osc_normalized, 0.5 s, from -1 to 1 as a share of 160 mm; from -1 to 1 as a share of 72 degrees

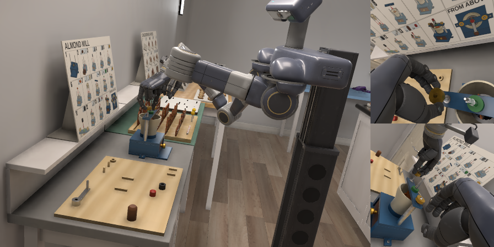R 471 -284 216, 22 48 -85, 31 79 53, 20, tips 15 30 124, 21 64 125, 4 64 125, -12 65 122, -28 67 109. L 517 -61 209, 0 1 -100, -82 -57 0, 20, tips 14 -27 124, 24 -62 126, 6 -61 125, -10 -43 56, -22 -42 51. Base. Camera 272 1210 549, 7 -95 -29, -99 -11 13

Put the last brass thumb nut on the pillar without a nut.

[0.001, 0.001, 0.000, 0.000, 0.000, 0.000, 0.59, 0.000, 0.000, 0.000, 0.000, 0.000, 0.000, 0.000, 0.000, 0.000, 0.000, 0.000, 0.000, 0.000, 0.000, 0.000, -0.005, -0.008, -0.013, 0.000, 0.000, 0.000, 0.90, 0.000, 0.000, 0.000, 0.000, 0.000, 0.000, 0.000, 0.000, 0.000, 0.000, 0.000, 0.000, 0.000, 0.000, 0.000, 0.000, 0.000, 0.000]
